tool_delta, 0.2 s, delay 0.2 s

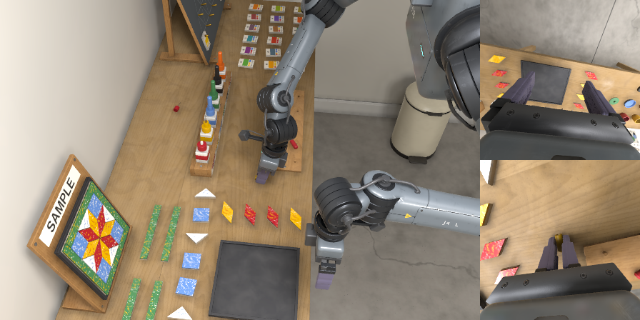R 68 1104 932, -21 98 4, 19 0 98, 14. L 177 910 535, 0 100 0, -11 0 -99, 94. Base. Camera 1119, 0 74 67, 100 0 0

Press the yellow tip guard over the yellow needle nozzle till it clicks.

R502500490499500504486 B500500500
